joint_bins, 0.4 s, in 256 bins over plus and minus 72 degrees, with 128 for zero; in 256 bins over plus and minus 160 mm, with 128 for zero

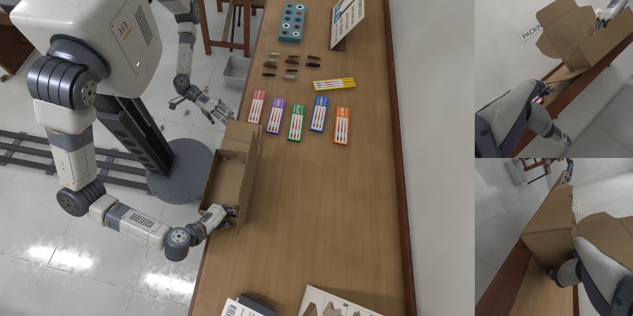R joints -16 30 16 95 88 -65 -123, 434 -352 821, 62 8 -78, 5 99 14, 6, tips 15 36 124, 21 55 125, 3 58 125, -12 60 121, -28 62 109. L joints 3 41 -83 113 -73 -56 99, 303 44 805, 54 -23 -81, -74 33 -59, 96, tips 15 12 123, 21 -106 124, 4 -105 125, -13 -107 122, -28 -104 102. Torso joints 784. Base. Camera 518 -500 1676, -11 41 -90, 98 20 -3

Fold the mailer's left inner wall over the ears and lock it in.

128 128 128 128 128 128 128 0 128 126 129 128 130 128 129 129 128 128 128 128 128 128 128 149 140 125 145 161 150 105 255 128 125 129 128 131 129 128 131 128 128 131 128 128 130 129 128 128 128 128
